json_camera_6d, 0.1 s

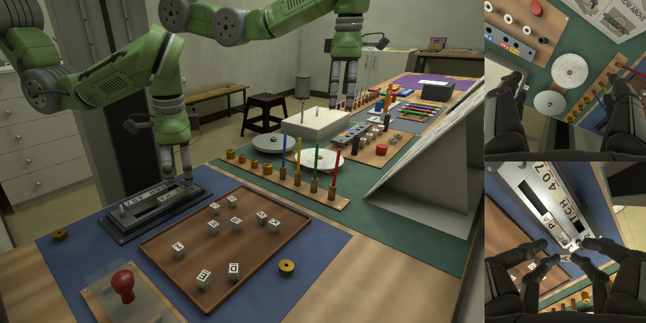R -137 28 610, 2 86 51, -21 -50 84, 46, tips 18 -31 131, 18 31 130, -18 16 149, -18 -16 149. L 246 -166 698, 3 89 46, -25 45 -86, 126, tips 18 74 147, 18 -74 147, -18 -74 147, -18 74 147. Base. Camera 1172, -3 -89 -45
{"right": {"position": [-0.137, 0.028, 0.610], "rotation": [-0.977, 0.124, -0.174, -0.213, -0.496, 0.841], "gripper": 0.046, "thumb": [0.018, -0.031, 0.131], "index": [0.018, 0.031, 0.130], "middle": [-0.018, 0.016, 0.149], "ring": [-0.018, -0.016, 0.149]}, "left": {"position": [0.246, -0.166, 0.698], "rotation": [0.967, 0.091, -0.240, -0.255, 0.447, -0.858], "gripper": 0.126, "thumb": [0.018, 0.074, 0.147], "index": [0.018, -0.074, 0.147], "middle": [-0.018, -0.074, 0.147], "ring": [-0.018, 0.074, 0.147]}, "base": [0.000, 0.000, 0.000]}

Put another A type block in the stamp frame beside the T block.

{"right": {"position": [-0.170, 0.027, 0.615], "rotation": [-0.807, 0.282, -0.518, -0.589, -0.431, 0.683], "gripper": 0.046, "thumb": [0.018, -0.031, 0.130], "index": [0.018, 0.031, 0.130], "middle": [-0.018, 0.009, 0.147], "ring": [-0.018, -0.009, 0.147]}, "left": {"position": [0.246, -0.166, 0.698], "rotation": [0.967, 0.091, -0.240, -0.255, 0.446, -0.858], "gripper": 0.126, "thumb": [0.018, 0.074, 0.147], "index": [0.018, -0.074, 0.147], "middle": [-0.018, -0.074, 0.147], "ring": [-0.018, 0.074, 0.147]}, "base": [0.000, 0.000, 0.000]}
